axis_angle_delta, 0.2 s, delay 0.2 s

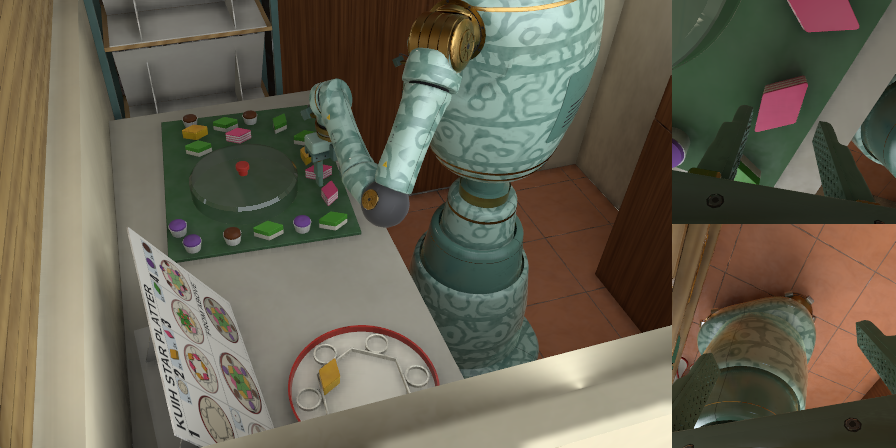R 294 -175 -7, 0 1 -100, 0 -100 -1, 110. L 275 279 70, 0 0 -100, -50 -86 0, 50. Base. Camera -421 1286 1034, 42 -61 -67, -83 -56 0

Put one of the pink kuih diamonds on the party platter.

right position: 0.0 0.0 0.0
left position: 0.1 -0.1 -0.3; rotation: -0.80 -0.59 0.14 0.2
base: 0.0 0.0 0.0
